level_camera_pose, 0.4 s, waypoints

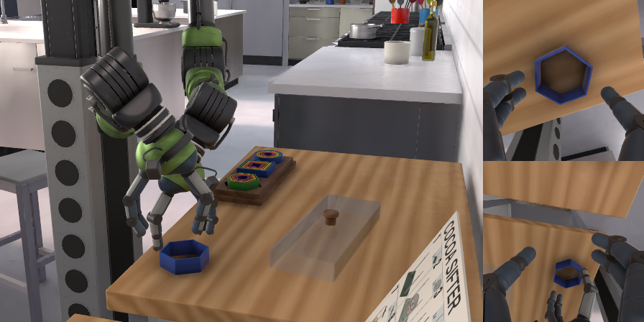R -111 369 867, 0 100 1, -100 0 3, 68, tips 0 -43 145, 12 42 147, -12 42 147. L -106 453 1022, 0 100 1, -72 1 -69, 93, tips 0 56 145, 12 -55 147, -12 -54 147. Base. Camera 1336, 0 29 96, 100 0 0
R472592467500600501400500503068t500500500i500500500m500500500 L473613506500600501428501431093t500500500i500500500m500500500 B500500500

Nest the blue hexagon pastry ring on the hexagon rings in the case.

R472592467500600501400500503069i500501500 L474619505500600500428500431094i500499500
